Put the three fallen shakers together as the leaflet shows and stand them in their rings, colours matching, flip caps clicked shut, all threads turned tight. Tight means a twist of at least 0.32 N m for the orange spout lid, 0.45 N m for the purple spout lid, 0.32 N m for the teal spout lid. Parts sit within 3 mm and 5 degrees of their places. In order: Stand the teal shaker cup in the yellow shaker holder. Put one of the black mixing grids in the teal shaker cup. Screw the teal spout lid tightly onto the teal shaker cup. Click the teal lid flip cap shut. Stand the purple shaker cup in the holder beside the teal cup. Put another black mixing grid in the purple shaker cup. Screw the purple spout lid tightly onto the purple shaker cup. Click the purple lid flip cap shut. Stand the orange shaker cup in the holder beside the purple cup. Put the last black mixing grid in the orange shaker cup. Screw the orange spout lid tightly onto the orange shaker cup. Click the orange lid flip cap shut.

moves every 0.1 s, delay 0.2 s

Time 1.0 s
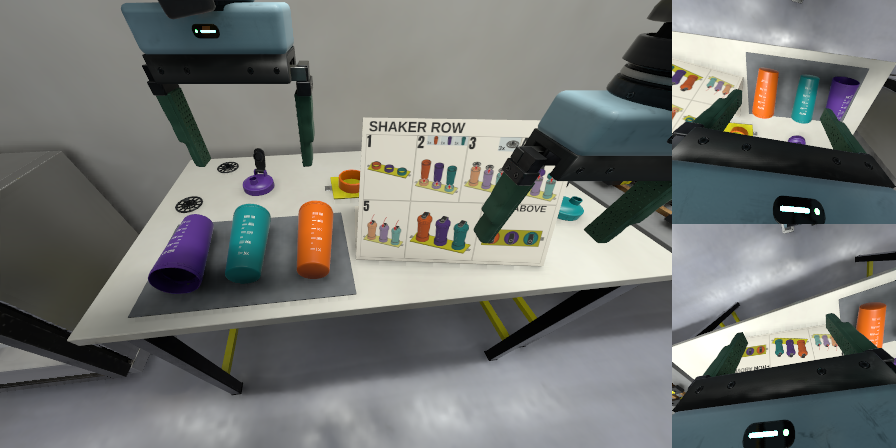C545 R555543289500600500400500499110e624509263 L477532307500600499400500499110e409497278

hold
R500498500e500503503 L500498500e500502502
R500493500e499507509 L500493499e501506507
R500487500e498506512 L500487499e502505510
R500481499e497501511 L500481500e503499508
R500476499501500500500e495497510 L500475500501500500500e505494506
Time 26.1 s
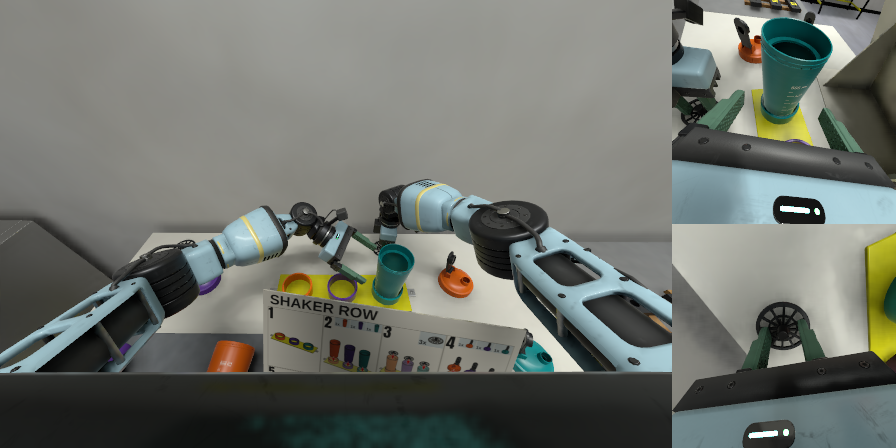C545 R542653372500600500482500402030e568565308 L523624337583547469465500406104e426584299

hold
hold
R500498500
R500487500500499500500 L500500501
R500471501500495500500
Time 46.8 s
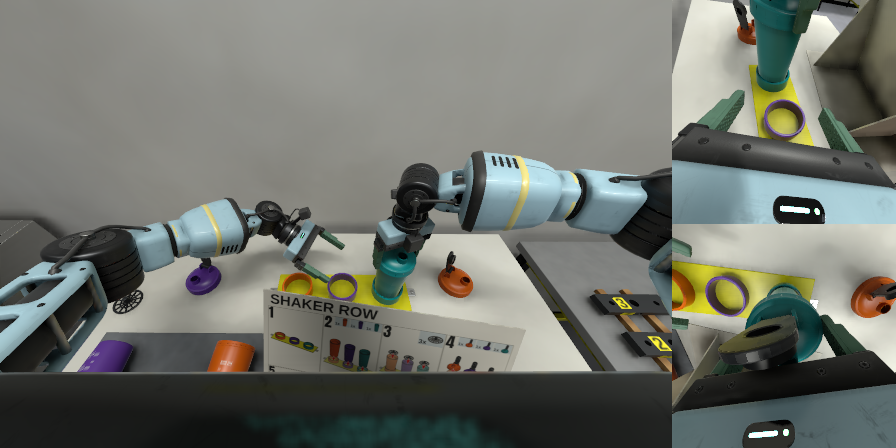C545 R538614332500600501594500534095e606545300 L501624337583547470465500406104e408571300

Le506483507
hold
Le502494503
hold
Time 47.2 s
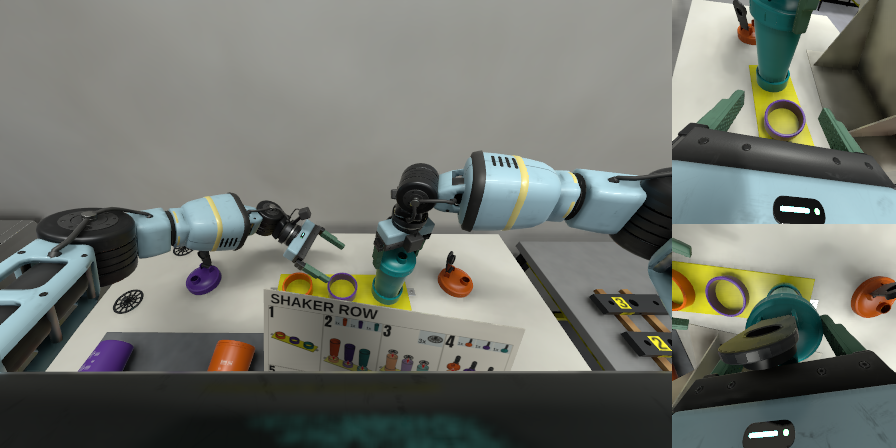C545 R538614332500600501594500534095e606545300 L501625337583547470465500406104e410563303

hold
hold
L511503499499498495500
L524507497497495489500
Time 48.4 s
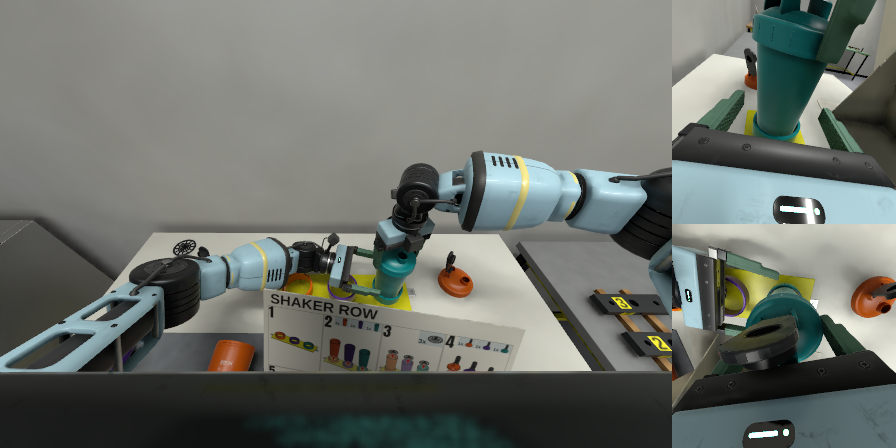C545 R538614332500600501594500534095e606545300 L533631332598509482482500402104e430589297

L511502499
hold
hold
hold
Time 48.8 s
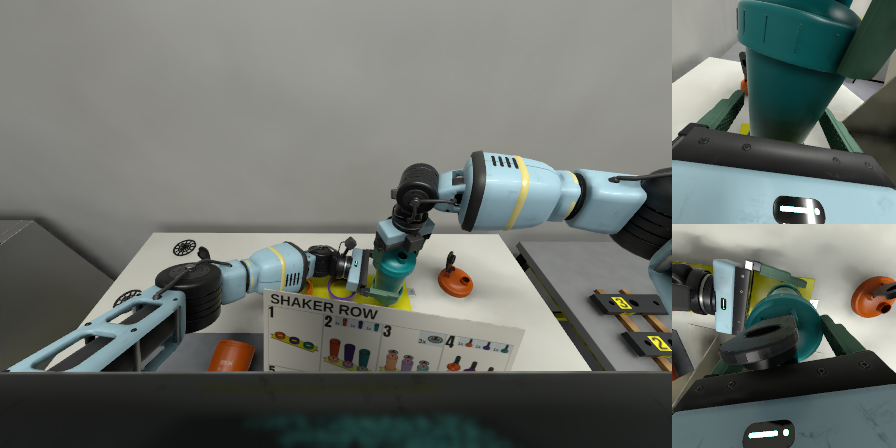C545 R538614332500600501594500534095e606545300 L542631331598509482482500402104e437590297

R502509498 L500501501500500500460
R502507498 L501501500500500500460
R501506499 L501500500500500500460
R501506499499502500500 L500500500500500500471
R501506499500508500500
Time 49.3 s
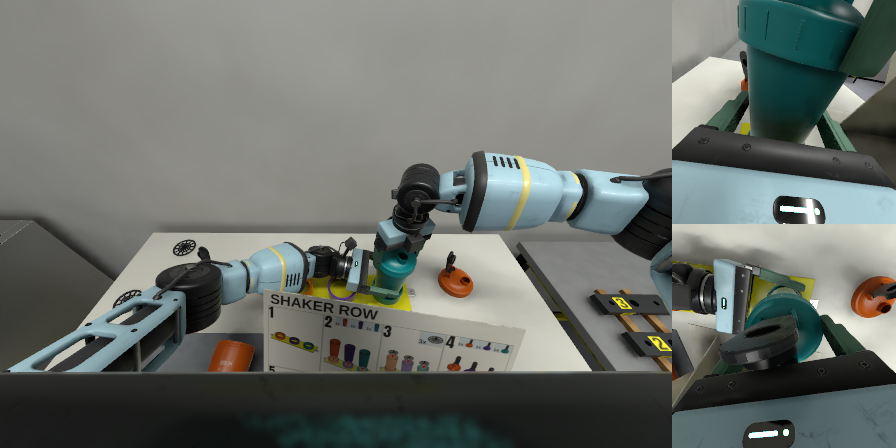C545 R538614332500600501594500534095e606545299 L542632331598509482482500402085e437591296

R502506499500515500500
R502506499499518500500 L500500500
R502506499499518500500 L500500500499500500500
R501506499499517500500
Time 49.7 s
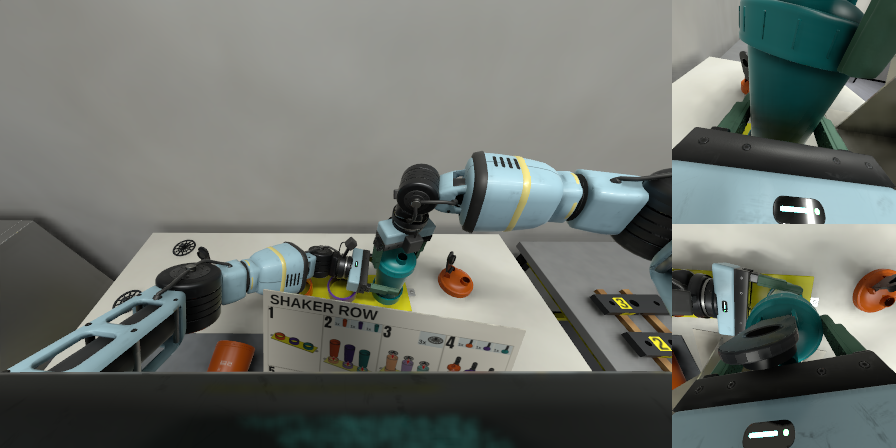C545 R538614332500600501597500525095e606545299 L542632331598509482482500402076e437590296

R501506499499516500500
R501506499499511500500
hold
hold
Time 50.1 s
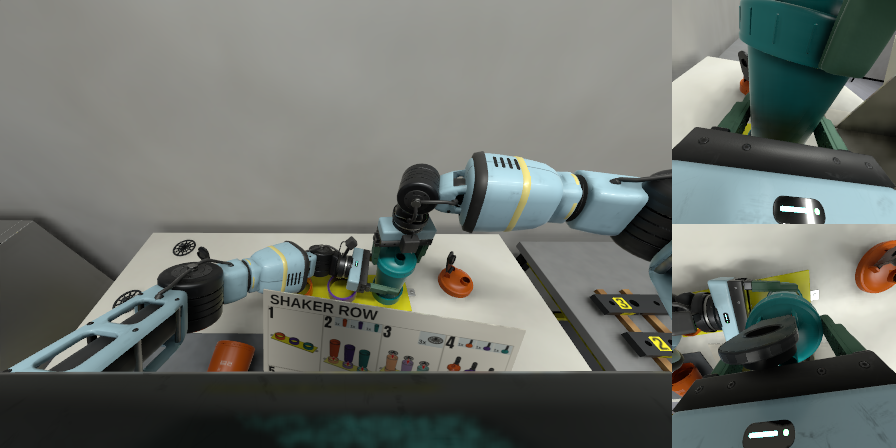C545 R538614332500600501600500504095e606545299 L542632331598509481481500402076e438590297

R500500500500500500500
hold
hold
hold
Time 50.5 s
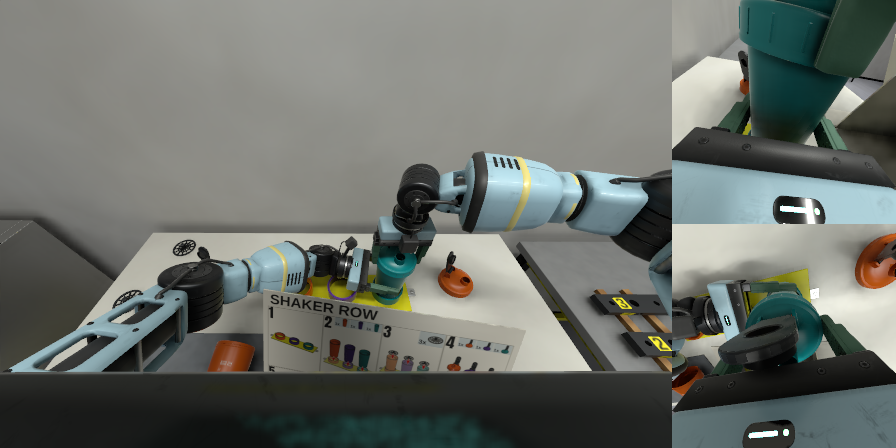C545 R538614332500600501600500502095e606545299 L542632331598509481481500402076e438590296

R500501500500501500515
hold
hold
hold
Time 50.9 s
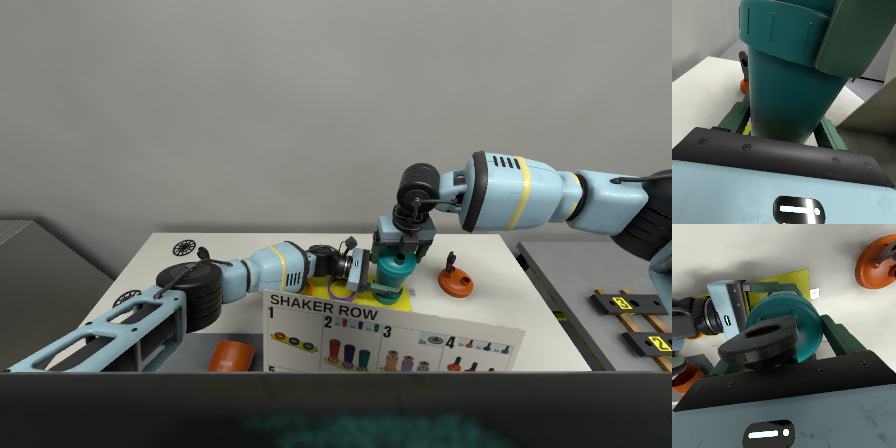C545 R538614332500600500600500502103e606545299 L542631331598509482482500402076e437590296

R500500500
R500490500500501500500
R500478500
R500472499
R500473499
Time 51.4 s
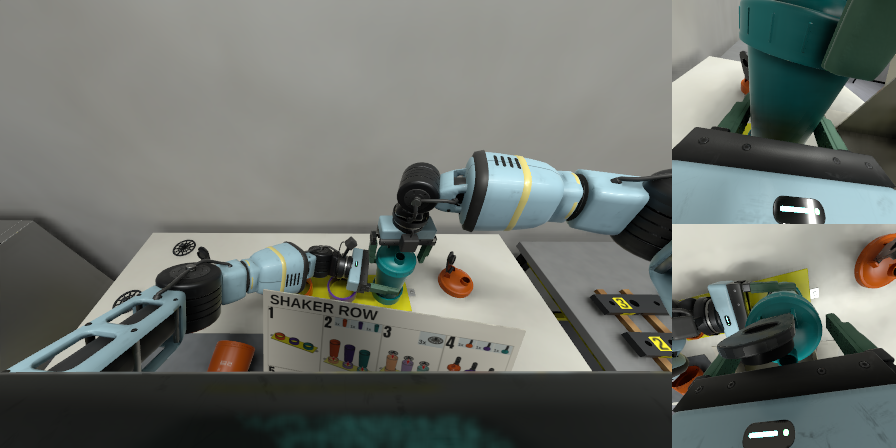C545 R538612332500600501600500502110e606545299 L542632331598509482482500402076e437590296

R500482499499499499500
R500493500
hold
hold
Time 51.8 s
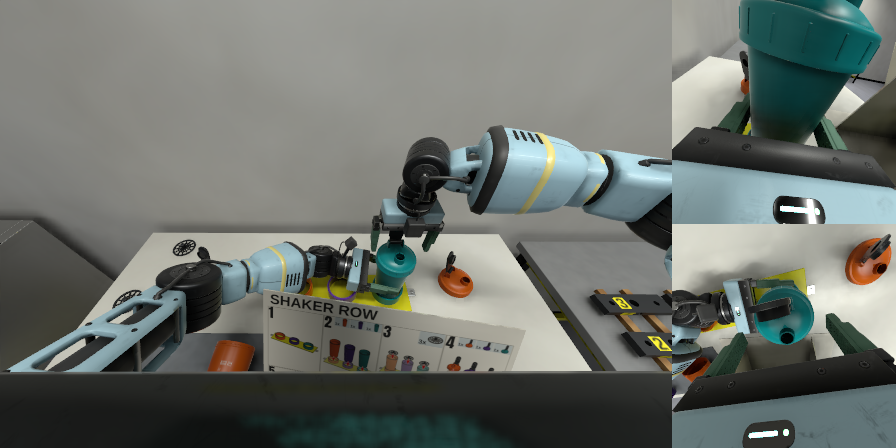C545 R538601332500600501600500502110e607540299 L542632331598509482482500402076e437590296

R501482499500500501460
R501464499500500501460
R500458502500500500460 L500500499
R500464509500500500460
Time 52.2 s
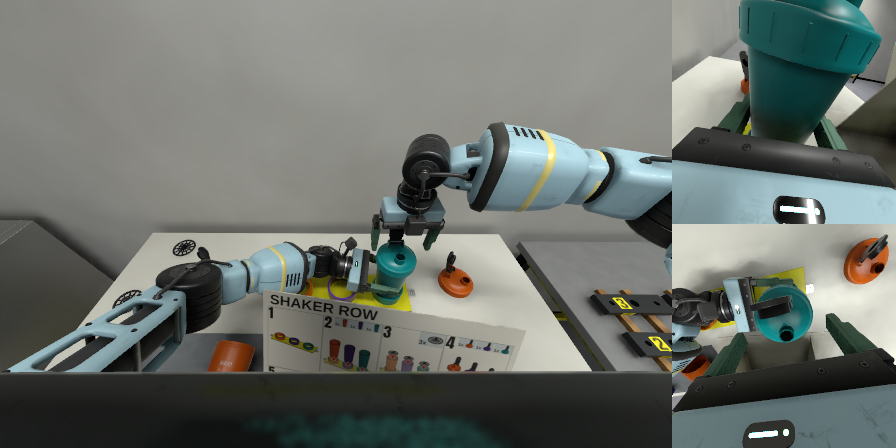C545 R538598331500600500600500502106e607538298 L542632331598509482482500402076e437590296

R500477525500500500460
R499491539500500500460e481494510 L501500500
R499503542499500500460
R499510538500500500466 L500500500
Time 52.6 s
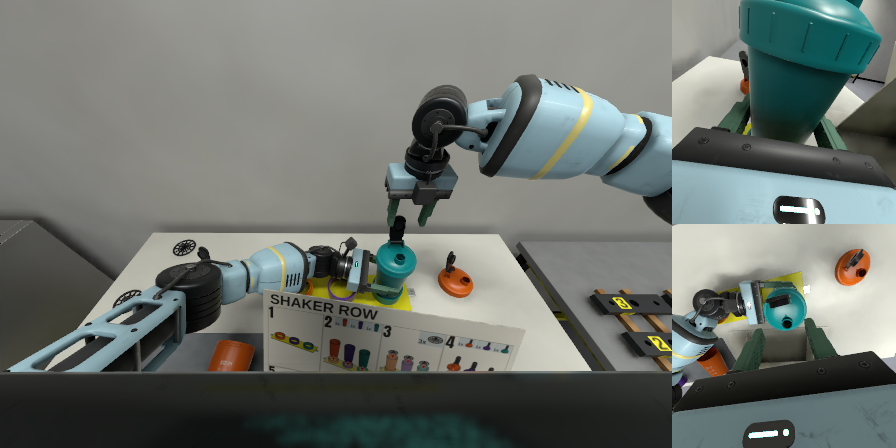C545 R538583337500600501600500502048e605532299 L542632331598509482482500402076e437590297

R500517524
R500520510
R501518498
R501512491
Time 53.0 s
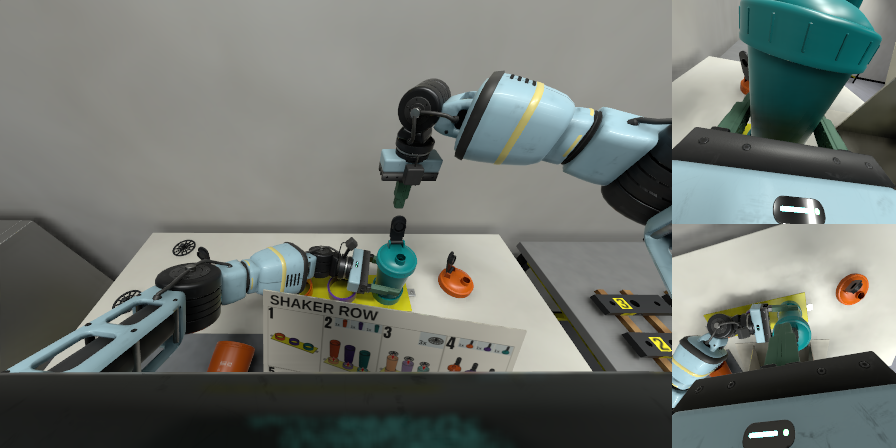C545 R538586351500600500600500502000e597533303 L543631330598509482482500402076e437590296

R500506484
R500502479
R500500471
R501501465
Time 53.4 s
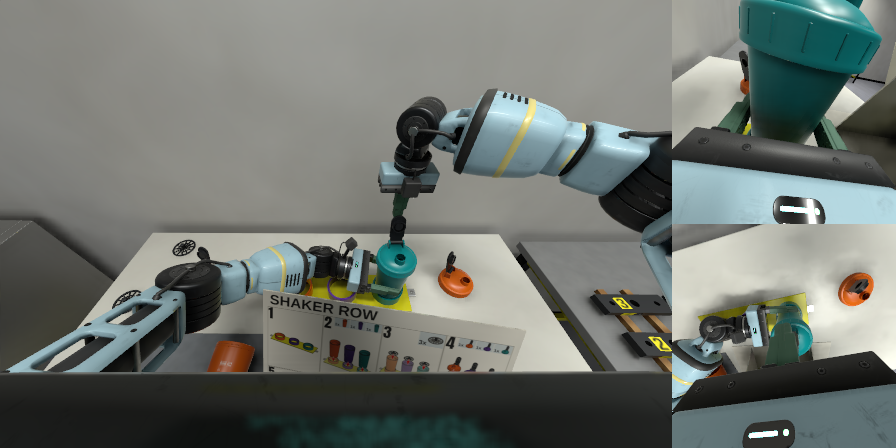C545 R538592348500600500600500502000e599536302 L542631330598509482482500402076e437590296

R501506465
R500511469
R500516476
R500518484
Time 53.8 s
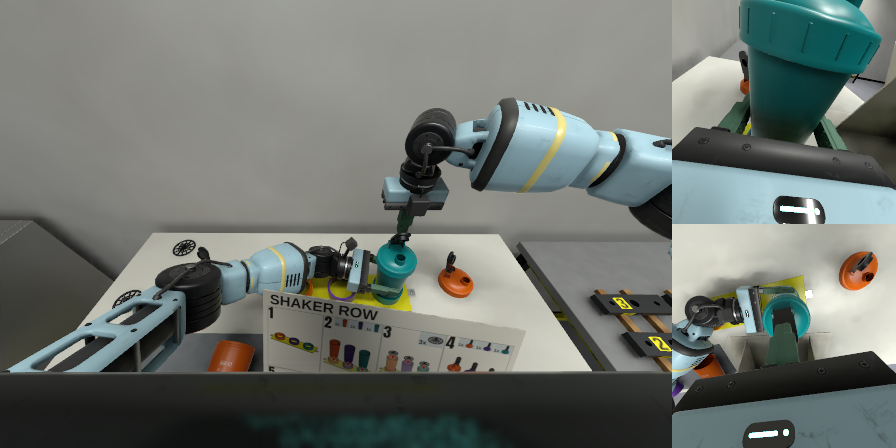C545 R538593335500600501600500502000e606536299 L542631330598509482482500402076e437590296

R500517491e503504498
R500513495
R500509497
R501509498
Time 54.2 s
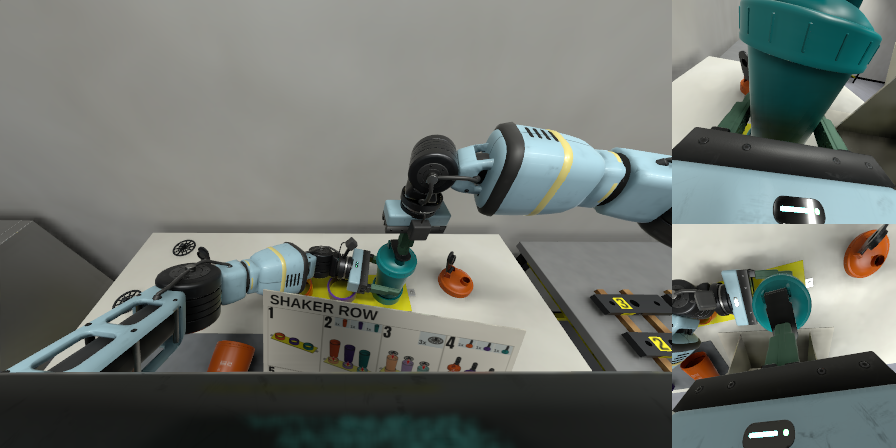C545 R538600327500600500600500502000e609539297 L542632330598509482482500402076e437590296

hold
R500504500
hold
hold
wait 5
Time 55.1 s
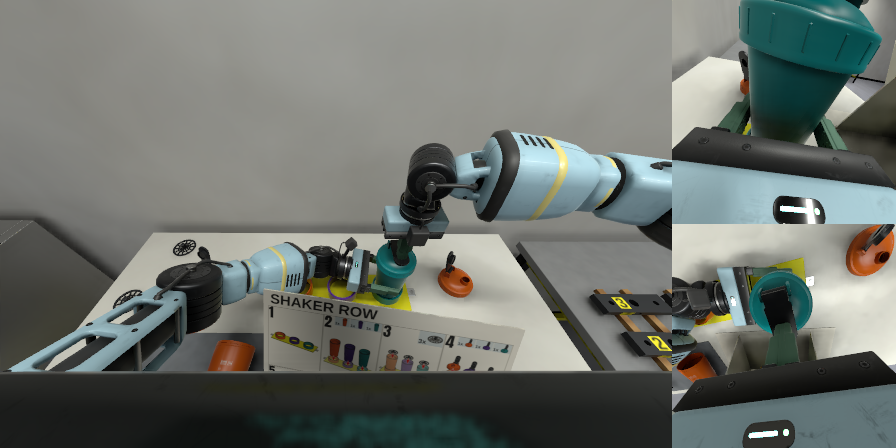C545 R538602326499600500600500502000e609540297 L542632331598509482482500402076e437591296

R501494500 L500499499500500500531
R503484500
R514473501 L500500500
R528471500
R540481500
R545494500 L501500500
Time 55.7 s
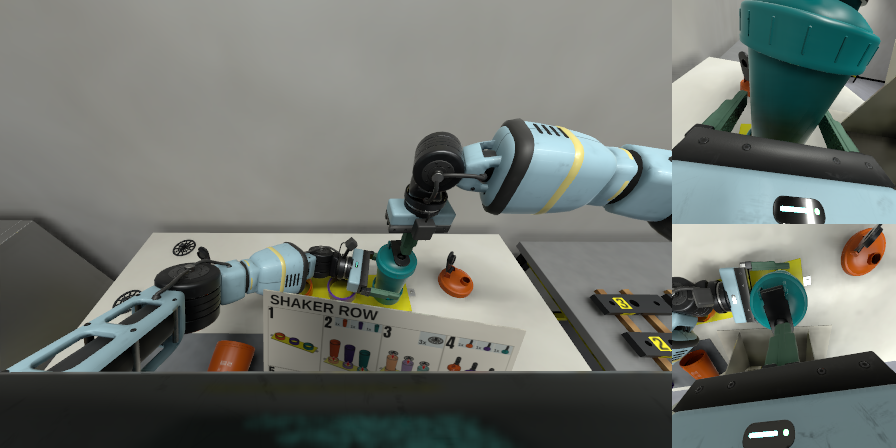C545 R541596326500600500600500502000e611537295 L542631330598509482482500402104e437590296

R537500500
R526500500 L498500501
R512500500 L487499502
R504500500 L473498505
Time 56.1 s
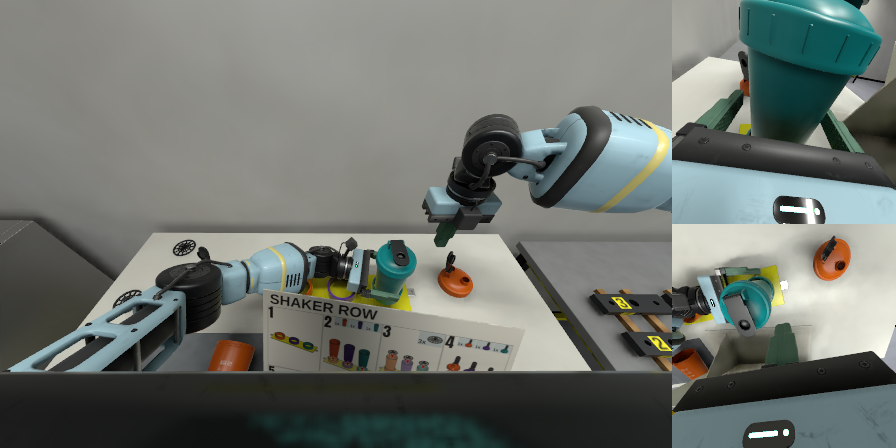C545 R558591326499600500600501502000e623536286 L542632330598509482482500402107e437590296

L456497507501500501500
L444496506503501503500
L437495501509502507500e443477500
L436495493514502511500e438467498
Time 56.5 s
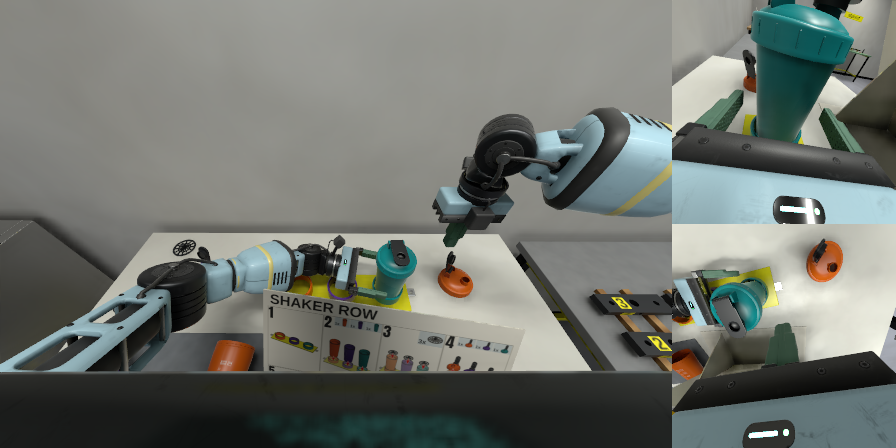C545 R561591326499600500600501502000e625537284 L532631332598510482482501402107e428589296

L435494489517503513500
L435494488517505514500
L435495488517506515500
R500501500 L435495488517507515500e455459482
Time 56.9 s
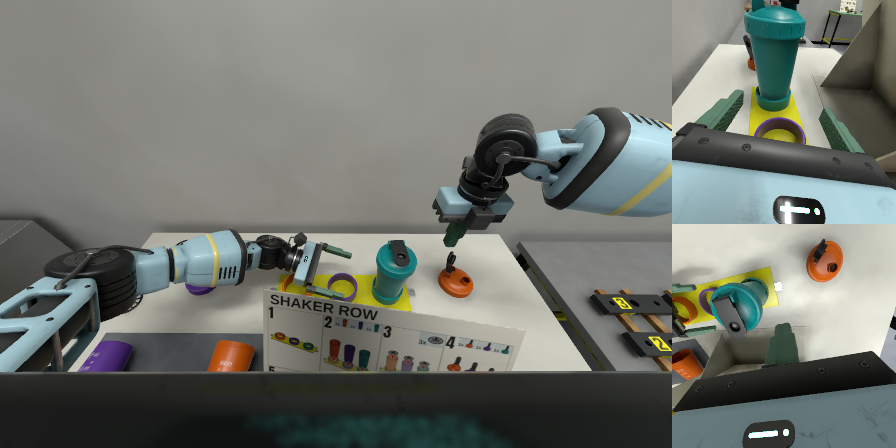C545 R561591326500600500600500502000e625537284 L504628330595527483479516404107e402577294

Re500497500 L435495487517508514500e460460479
L434495486516508515500e463463474
L434495484516509515500e466466469
L434497481515510516500
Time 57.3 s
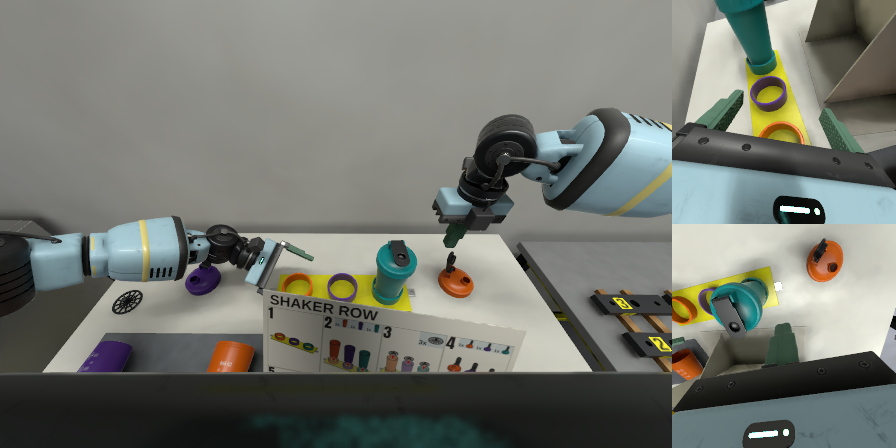C545 R561591326500600500600500502000e625536283 L476626324585550485465534413107e382559286

L435498477514511516500
L436500474514512516500
L438502470513513516500
L439503467512513517500
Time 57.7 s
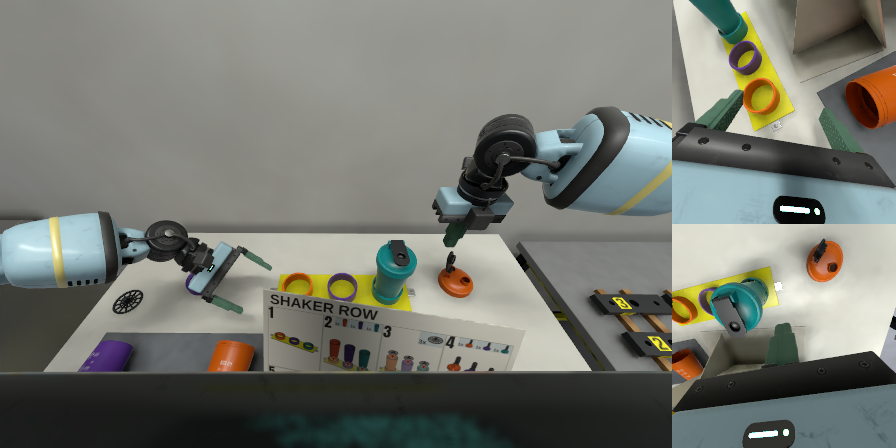C545 R561591326500600500600500502000e625536284 L449624315570571489446542428107e367547271

L440503465511513517500e480506440
L440503465510513517500
L439504464509514517500
L441504464508515517500
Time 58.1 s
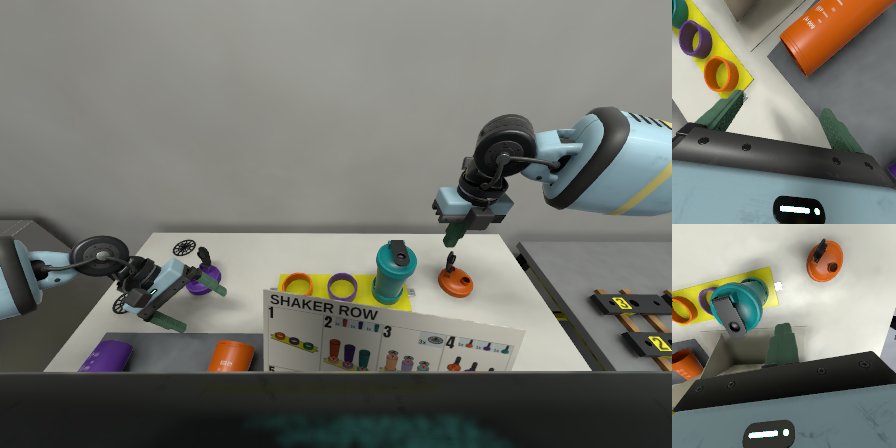C545 R561591326500600500600500502000e625536284 L423625302550586493424539448107e357546247

L440503464507515518500
L440502464507514518500e505506440
L441502464506514517500e510507443
L445502466504514516500e512503450
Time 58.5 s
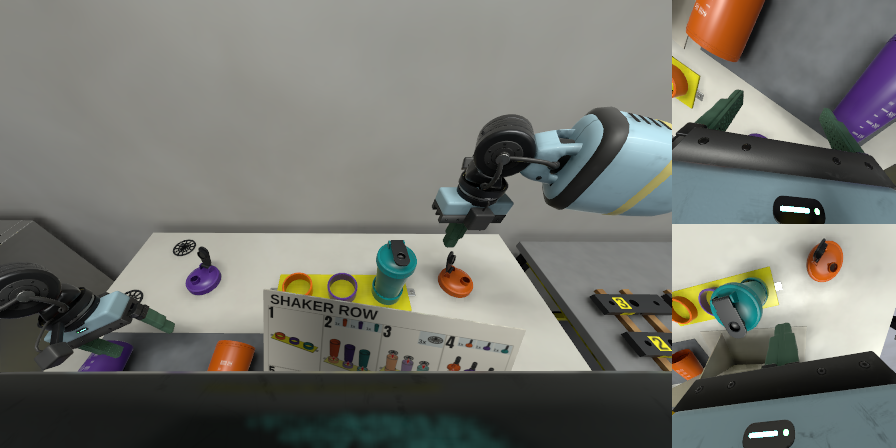C545 R561591326500600500600500502000e625536284 L398626286526597498408524470107e355549220

L456502472502512514500e511500463
L469500482501508510500e508498475
L483501491500504505500
L493501497
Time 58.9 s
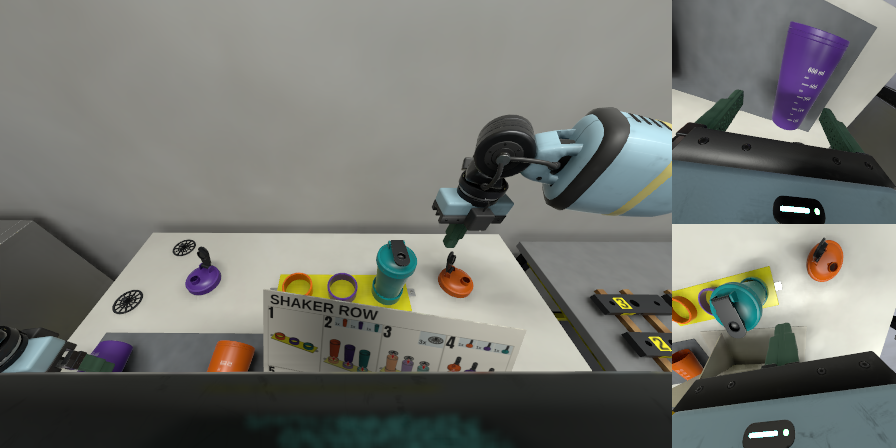C545 R561591326500600500600500502000e625536284 L376626272504600503401504490107e360551198

L498500500500500501500
hold
hold
L502514499
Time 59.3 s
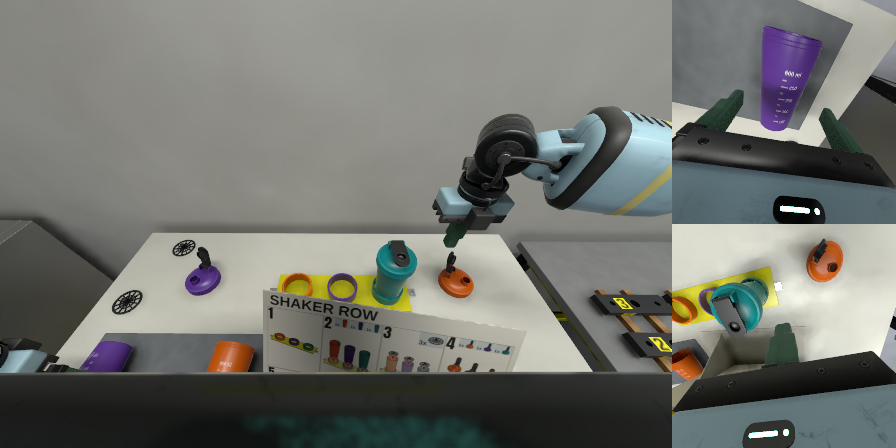C545 R561591326500600500600500502000e625536283 L371627269500600503400500493107e361550195

L503528498
L503539499e492492519
L502542500e490489529
L501536500e491489529
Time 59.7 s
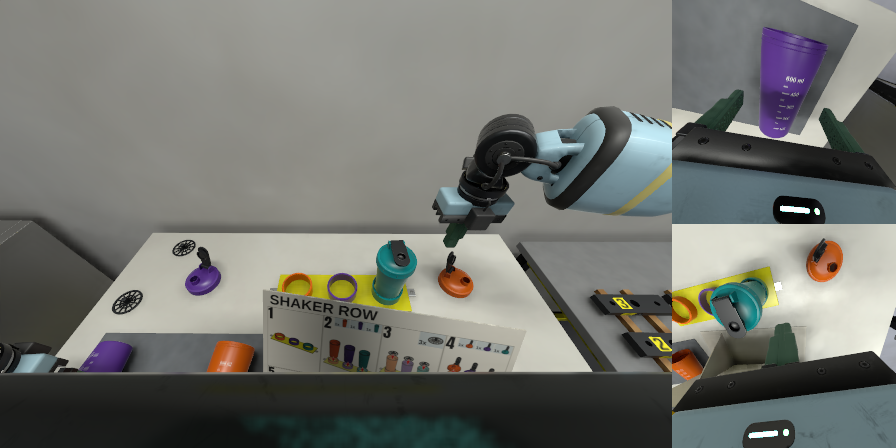C545 R561591326500600500600500502000e625536283 L372633269499600503400500493107e360550197

L501525500e495495522
L501511501e498499510
Le499498503
hold
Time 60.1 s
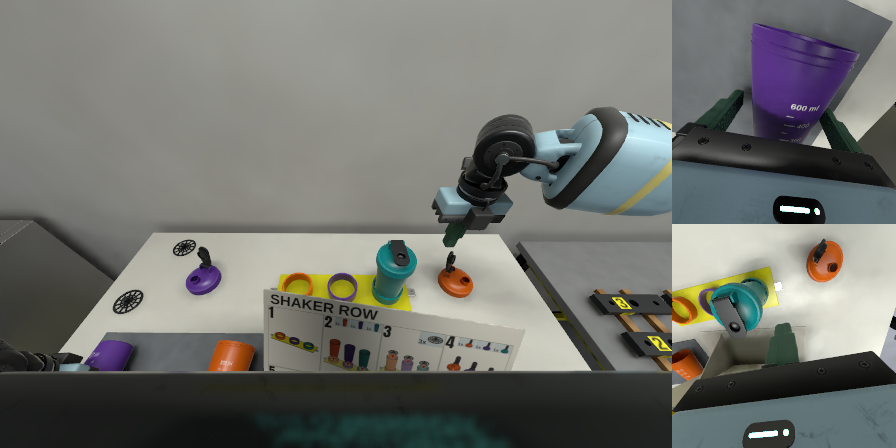C545 R561591326500600500600500502000e625536283 L373648269499600502400500493107e356546209

hold
hold
L500500500
L500500500500500500460
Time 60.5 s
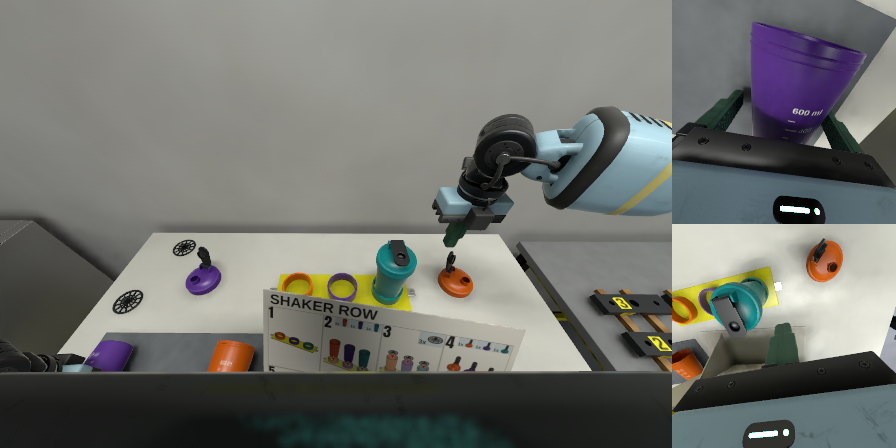C545 R561591326500600500600500502000e625536284 L373648269499600503400500493107e356546210

L500500500500500500460
L500500500500500500460
L500500500500500500473
hold
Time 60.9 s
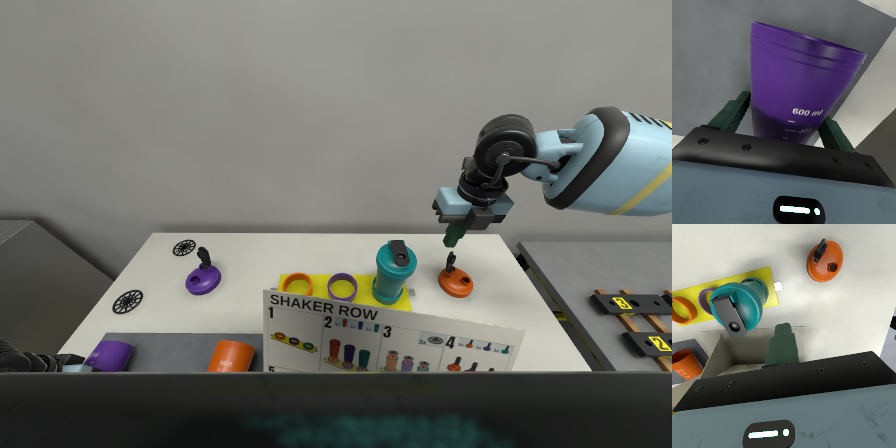C545 R561591326500600500600500502000e625536284 L373648269499600503400500493083e356546210

hold
L500493500
L500480500500500499500
L510468506499497496500
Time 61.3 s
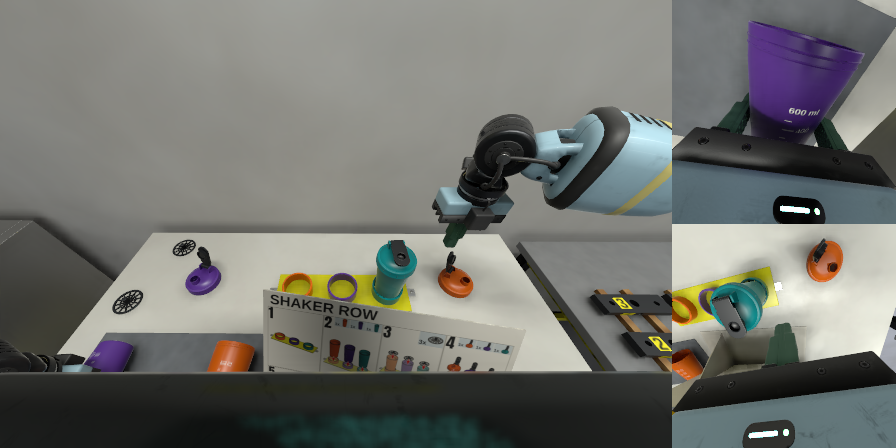C545 R561591326500600500600500502000e625536284 L373648269499600503400500493076e356546210

L527463517496493492500
L542466528493490487500
L552474536491488484500
L557479539490487483500
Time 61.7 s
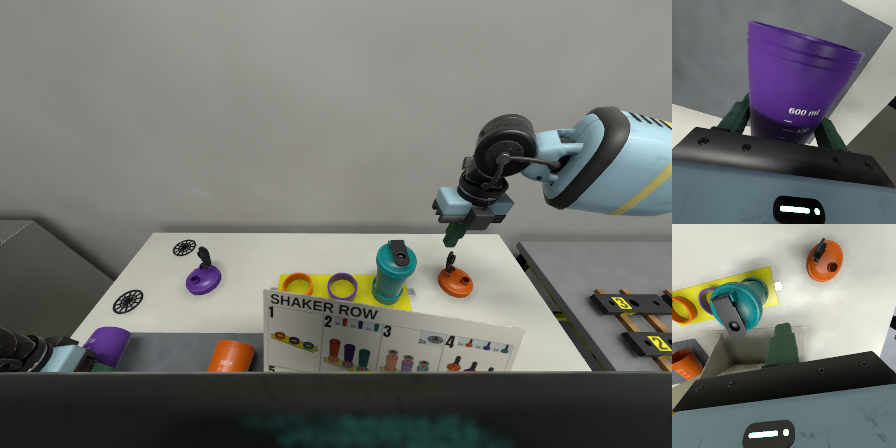C545 R561591326500600500600500502000e625536284 L380635274508600500401507486076e357545208

L559480539489486483500
L558480538488486483500
L558479538487487483500
L558480538487487484500e511500556
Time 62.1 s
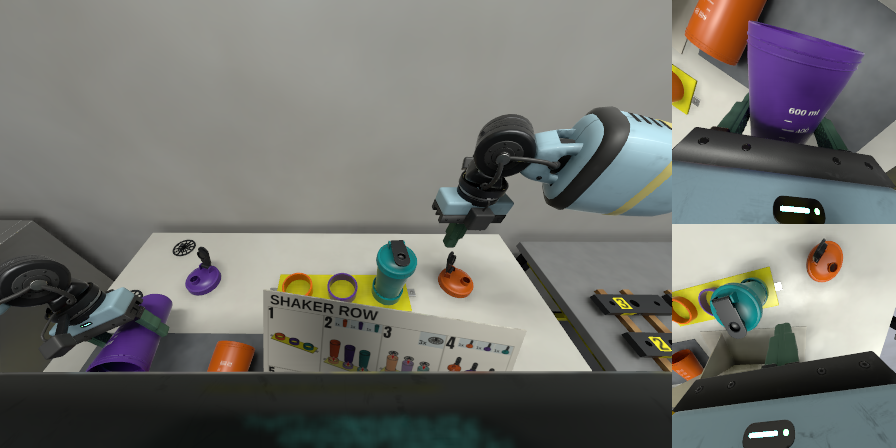C545 R561591326500600500600500502000e625536283 L404625290533594488411527464076e355547228

L559481537486488484500
L559482535485488485500
L562486532483489485500
L565491529483489485500e528511550
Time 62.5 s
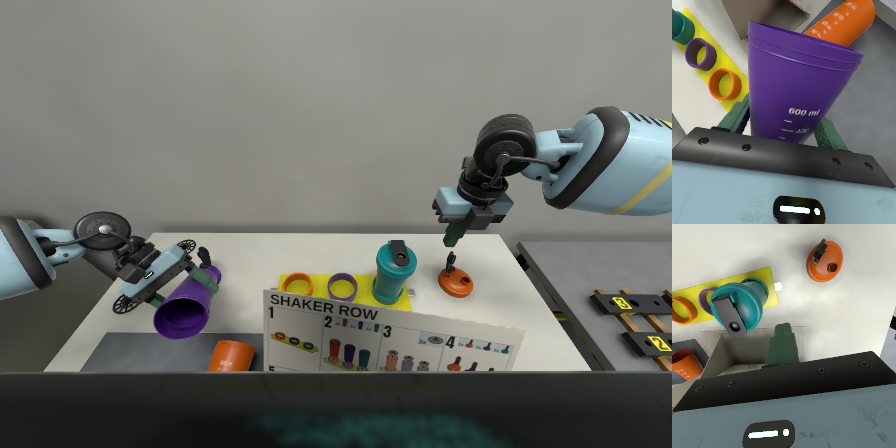C545 R561591326500600500600500502000e625536284 L429616306557579478427536442076e359548254

L567496525482490485500e531515546
L568499520481491485500e534522541
L568504516481492486500e537528537
L568506514481492487500e540531532
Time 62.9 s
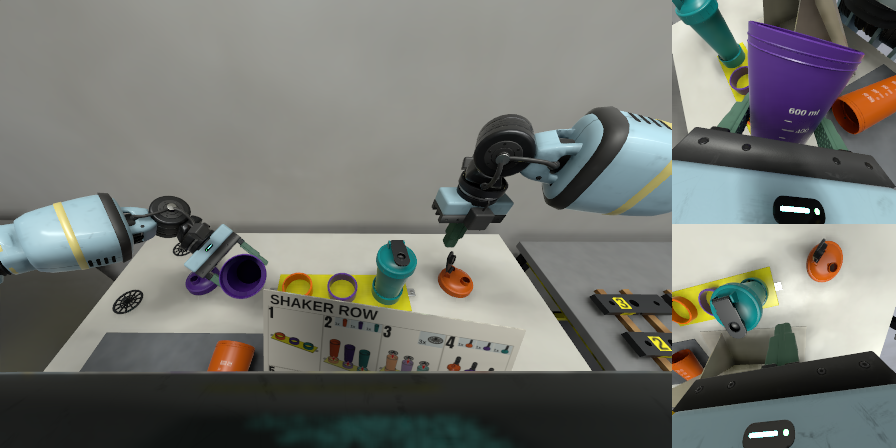C545 R561591326500600500600500502000e625536284 L457613318576557468444531423076e371553275

L568508513481493487500e545534529
L567508513481495487500e550536525
L566508513480496488500e555537521
L557507511482497490500e551533514
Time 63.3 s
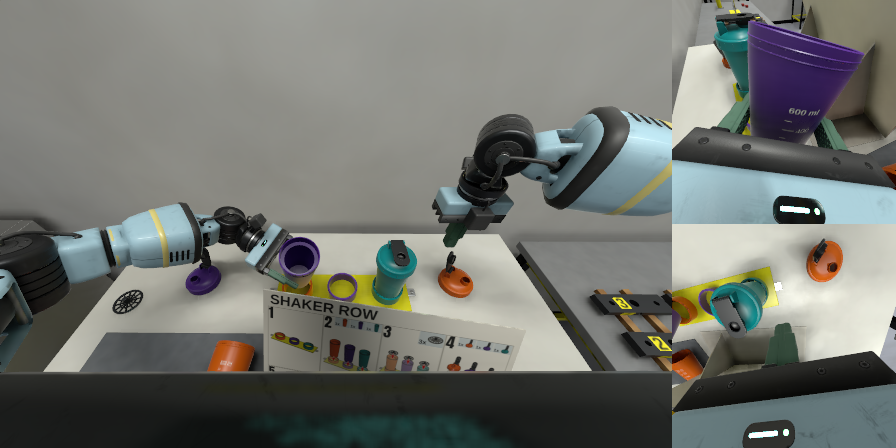C545 R561591326500600500600500502000e625536284 L486614325588531463457517411076e389566290

L542505508488497492500e540523507
L525504504493498495500
L510503501
hold
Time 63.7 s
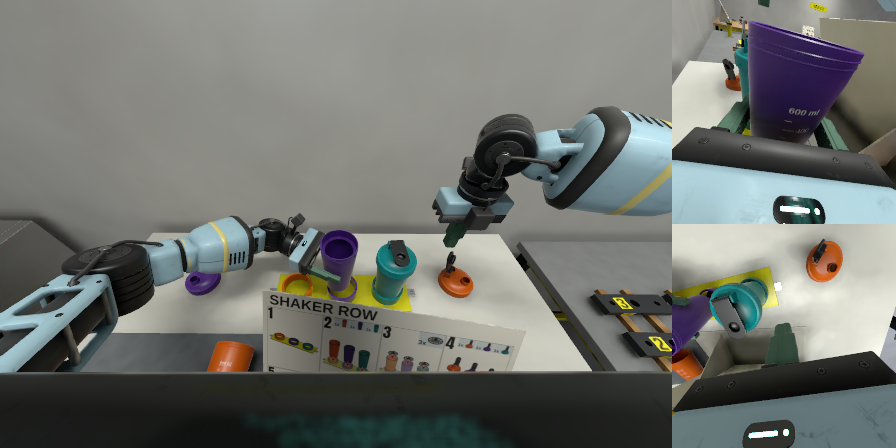C545 R561591326500600500600500502000e625536284 L508616329592509462462501408076e410579297

hold
hold
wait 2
L499501500
hold
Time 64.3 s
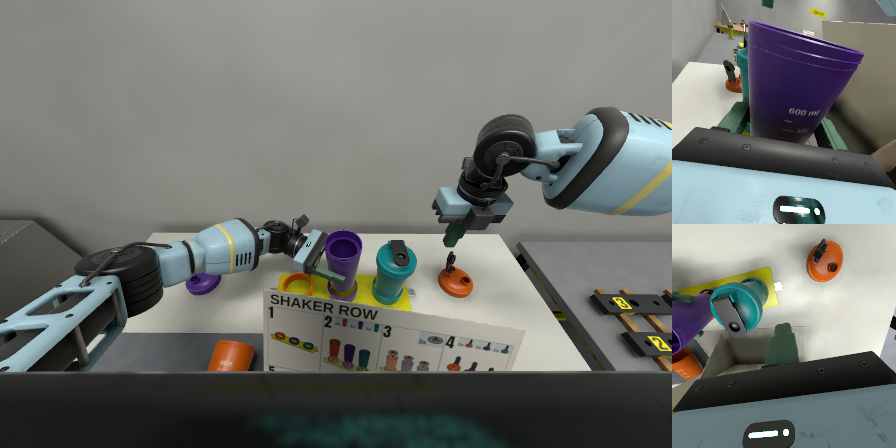C545 R561591326500600500600500502000e625536284 L509617330592508462462501408076e413581298

hold
hold
L501515499499500500500
L502529499
L502532498
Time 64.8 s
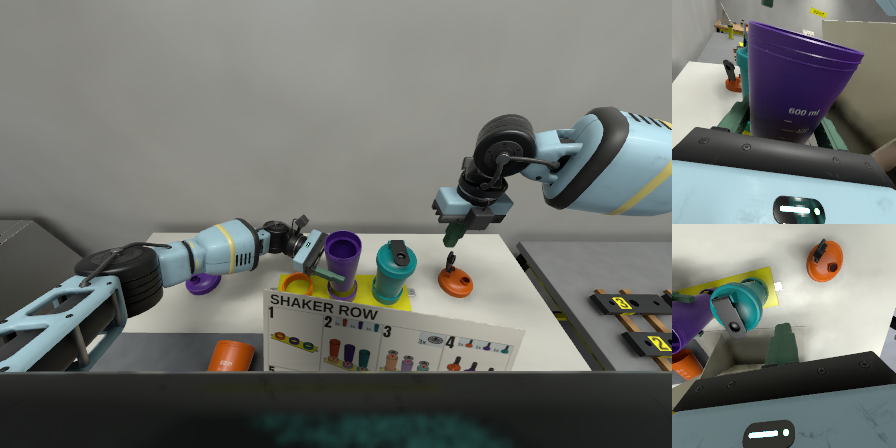C545 R561591326500600500600500502000e625536284 L509617330592508462462501408076e413581298

L501524500
L500513500
hold
L499501500500500501500
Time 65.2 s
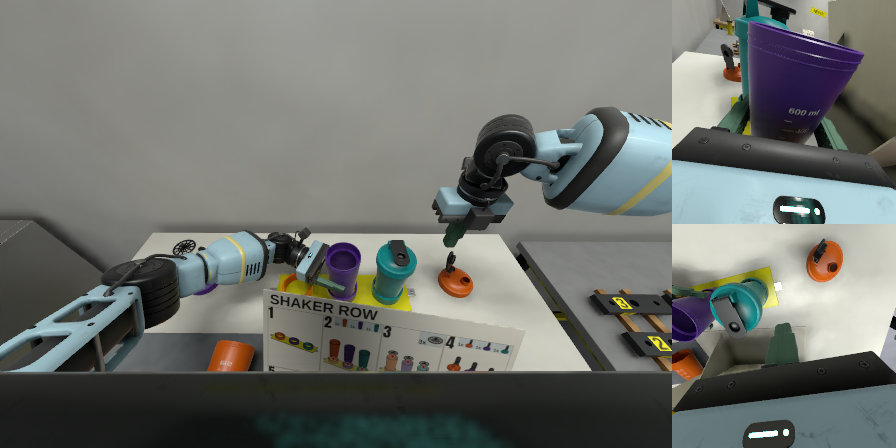C545 R561591326500600500600500502000e625536284 L510629329592508462462500408076e420587296

hold
L499501500500501500528
hold
L500501500500500501500
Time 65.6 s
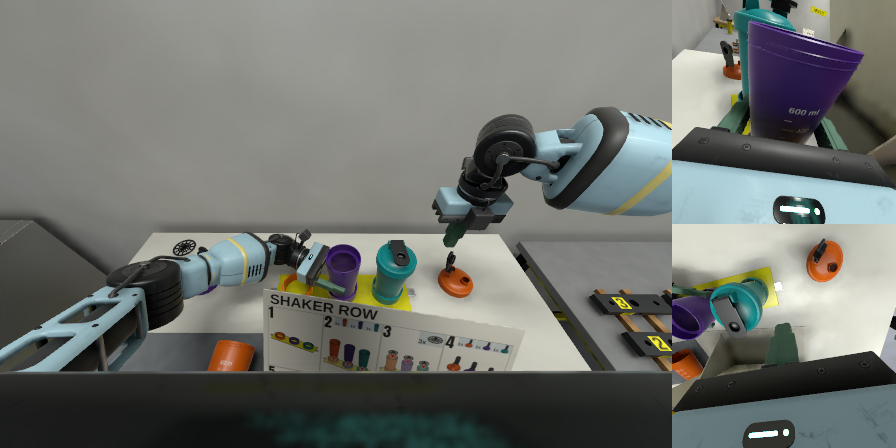C545 R561591326500600500600500502000e625536284 L510630329592508462462500408076e420588296

hold
L498500501
L488499506
L475498511
